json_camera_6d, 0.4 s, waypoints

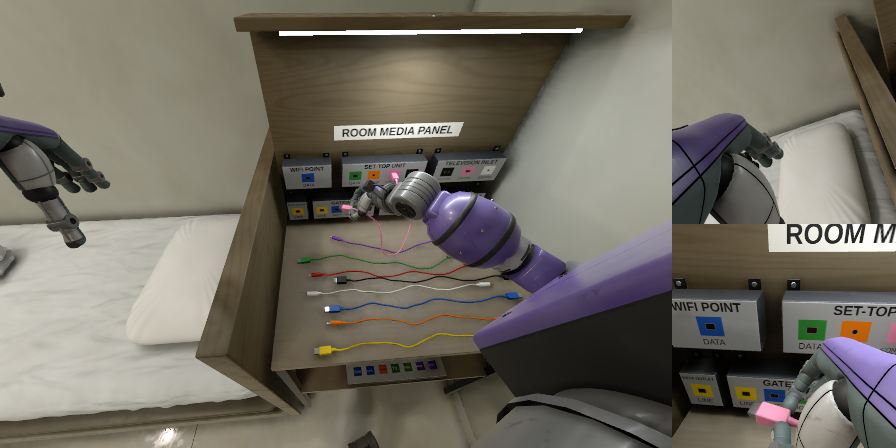R 39 -35 611, -55 52 65, 10 -74 67, 4, tips 19 33 107, 18 59 109, 6 45 63, -10 43 55. L -321 -23 287, 0 70 72, 45 64 -62, 96, tips 15 12 123, 21 -106 124, 4 -106 125, -13 -107 122. Base. Head -27 46. Camera 1376, 0 -70 -72
{"right": {"position": [0.039, -0.035, 0.611], "rotation": [-0.827, -0.437, -0.354, 0.102, -0.736, 0.669], "gripper": 0.004, "thumb": [0.019, 0.033, 0.107], "index": [0.018, 0.059, 0.109], "middle": [0.006, 0.045, 0.063], "ring": [-0.010, 0.043, 0.055]}, "left": {"position": [-0.321, -0.023, 0.287], "rotation": [0.893, -0.325, 0.312, 0.450, 0.640, -0.623], "gripper": 0.096, "thumb": [0.015, 0.012, 0.123], "index": [0.021, -0.106, 0.124], "middle": [0.004, -0.106, 0.125], "ring": [-0.013, -0.107, 0.122]}, "base": [0.000, 0.000, 0.000], "head": [-0.467, 0.799]}

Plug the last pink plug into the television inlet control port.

{"right": {"position": [0.103, -0.071, 0.585], "rotation": [-0.765, -0.625, -0.155, 0.413, -0.661, 0.626], "gripper": 0.000, "thumb": [0.021, 0.062, 0.086], "index": [0.025, 0.031, 0.085], "middle": [0.006, 0.045, 0.063], "ring": [-0.010, 0.043, 0.055]}, "left": {"position": [-0.321, -0.023, 0.287], "rotation": [0.893, -0.324, 0.313, 0.450, 0.640, -0.622], "gripper": 0.096, "thumb": [0.015, 0.012, 0.123], "index": [0.021, -0.106, 0.124], "middle": [0.004, -0.106, 0.125], "ring": [-0.013, -0.107, 0.122]}, "base": [0.000, 0.000, 0.000], "head": [-0.467, 0.799]}
